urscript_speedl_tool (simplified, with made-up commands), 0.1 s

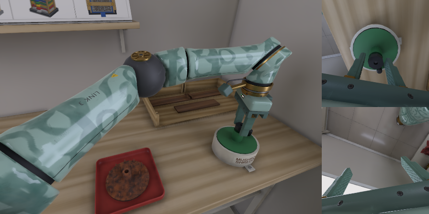R 524 187 -356, 0 100 0, -80 0 60, 110. L 247 307 365, 0 100 1, 10 -1 100, 44. Base. Head 37 33. Camera 1294, 0 54 84, 100 0 0

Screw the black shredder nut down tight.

right: speedl(in_tool([0.000, 0.000, 0.000, 0.00, 0.00, 0.00]), a=5)
right: rq_move(0)
left: speedl(in_tool([-0.003, -0.003, 0.008, 0.01, -0.07, -1.68]), a=5)
left: rq_move(154)
set_base([0.000, 0.000, 0.00])
set_head([0.00, 0.00])
